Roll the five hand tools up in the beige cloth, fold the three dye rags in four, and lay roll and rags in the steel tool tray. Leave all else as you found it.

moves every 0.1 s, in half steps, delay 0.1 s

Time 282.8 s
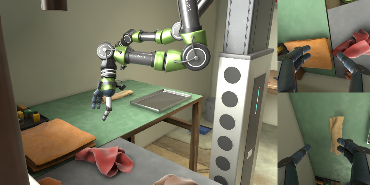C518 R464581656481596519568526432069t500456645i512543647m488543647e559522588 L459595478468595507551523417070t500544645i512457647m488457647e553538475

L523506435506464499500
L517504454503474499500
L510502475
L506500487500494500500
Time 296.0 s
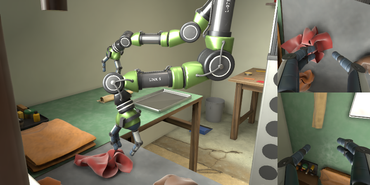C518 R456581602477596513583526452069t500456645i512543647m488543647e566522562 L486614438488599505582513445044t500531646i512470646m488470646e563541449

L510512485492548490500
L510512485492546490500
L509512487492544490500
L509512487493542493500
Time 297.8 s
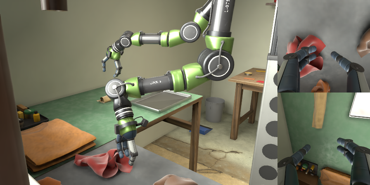C518 R456581602477596513583526452069t500456645i512543647m488543647e566522562 L488621434500600500546500411037t500527645i512473646m488473646e563541449

L503532499502494501500m500498500
L503532499502494501500
L503532499
L500528500500496500500i500499500
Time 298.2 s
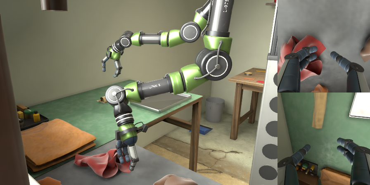C518 R456581602477596513583526452069t500456645i512543647m488543647e566522562 L489626433500600500549500413036t500527645i512475646m488474646e561540449

L500522500500496500500
L502514501
L503508499
hold
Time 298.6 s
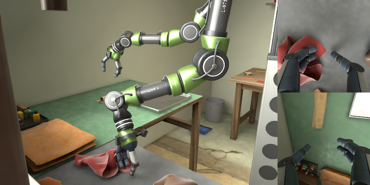C518 R456581602477596513583526452069t500456645i512543647m488543647e566522562 L488631433500600500551500414037t500528645i512474646m488473646e559540449

hold
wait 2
L502500501
L502502501
L503504499
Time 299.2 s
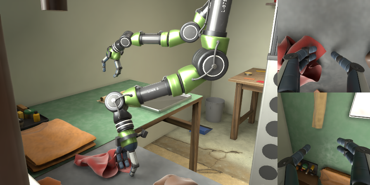C518 R456581602477596513583526452069t500456645i512543647m488543647e566522562 L488631433500600500551500414037t500528645i512474646m488473646e559540449

L503506499
L503506499
L503508499i500499501m500500501
L503506499
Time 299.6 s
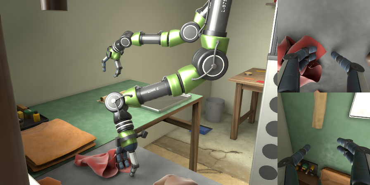C518 R456581602477596513583526452069t500456645i512543647m488543647e566522562 L488632433500600500551500414037t500528645i512474646m488473646e559540449

Lm500500501
hold
Lt500499501m500500501
Li500498501
hold
L503506499
Li500498501
Lt500495499i500503500m500505500
Lt500494499i500505500
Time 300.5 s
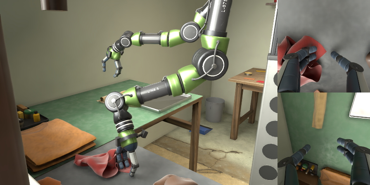C518 R456581602477596513583526452069t500456645i512543647m488543647e566522562 L488631433500600500551500414036t500527646i512474647m488473647e559540449

L503504499m500506500
Lt500495500i500505500
Lt500496500i500505500m500505500
Lt500496501i500505500m500506500
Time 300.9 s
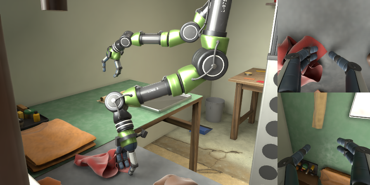C518 R456581603477596513583526451069t500456645i512543647m488543647e566522562 L488631434499600501551501414027t500521645i512477647m488476647e559540449

Lt500496501i500506500
Lt500495500m500501499
Lt500494499i500507499
Lt500494499i500502499m500501499
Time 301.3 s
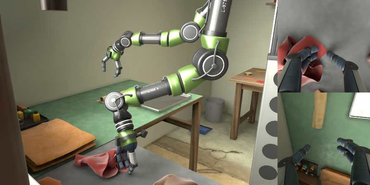C518 R456581602477596513583526452069t500456645i512543647m488543647e566522562 L488631434499600501551501414020t500516646i512479647m488477647e559540449

Lt500495500
Lt500496500
Lt500496500i500501500
Lt500495500i500501500
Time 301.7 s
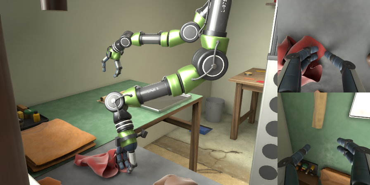C518 R456581602477596513583526452069t500456645i512543647m488543647e566522562 L488631434500600501551501414015t500510645i512478647m488477646e559540449

Lt500495500i500501500
Lt500495500i500501500
Lt500495500
L504506498t500495498i500505499m500505499
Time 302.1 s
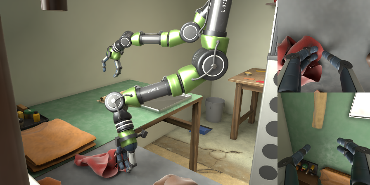C518 R456581602477596513583526452069t500456645i512543647m488543647e566522562 L488631434500600501551501414010t500504645i512477647m488477646e559540449

Lt500490494i500511497m500511497
L504504498t500486491i500516496m500515496
Li500515496
Lt500493496
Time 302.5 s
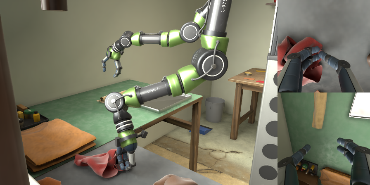C518 R456581602477596513583526452069t500456645i512543647m488543647e566522562 L488632434500600501551501414000t500495641i512482645m488484645e558540449

L504504498t500493496
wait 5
L504506498i500510497m500508497
hold
hold
hold
L503500499
L504498498
L504490498
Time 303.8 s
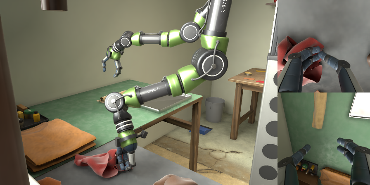C518 R456581602477596513583526452069t500456645i512543647m488543647e566522562 L488632434500600501551501414000t500495641i512483645m488484645e558540449

L504482498
L503474499
L503470499i500509497m500508497
L503468499
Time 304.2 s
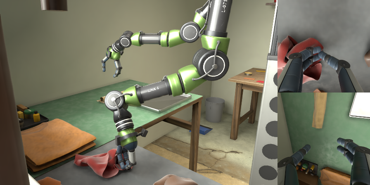C518 R456581602477596513583526452069t500456645i512543647m488543647e566522562 L488630433500600500551500414000t500495641i512485645m488485645e560540449

L503468499
L502468501
L502470501
L502476501
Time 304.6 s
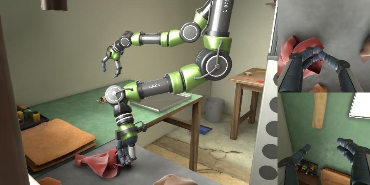C518 R456581602477596513583526452069t500456645i512543647m488543647e566522562 L489625433500600500551500414000t500495641i512485645m488485645e562540449

L502484501
hold
L503496499
hold
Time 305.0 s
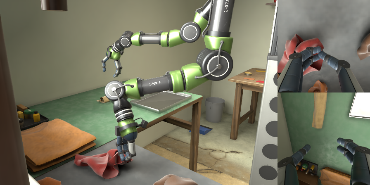C518 R456581602477596513583526452069t500456645i512543647m488543647e566522562 L488621433500600500551500414000t500495641i512485645m488485645e563541449

hold
R511498498 L499490504502500504500
R522500496502502501500 L497478508505500506500
R546500490502506501500 L491460516511500512500
R563502485502510501500 L487444523516500516500
